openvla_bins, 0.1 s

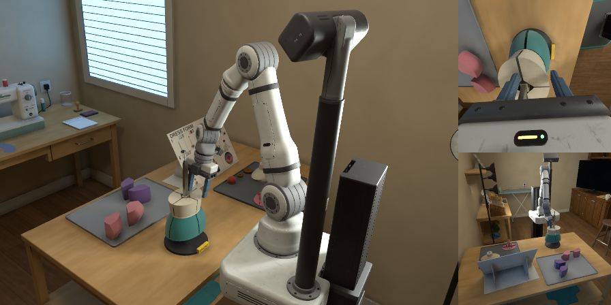R -117 141 1479, -19 93 32, 82 33 -47, 59. Base. Camera 977, 4 -91 -42

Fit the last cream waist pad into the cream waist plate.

132 120 130 131 127 131 137 128 128 128
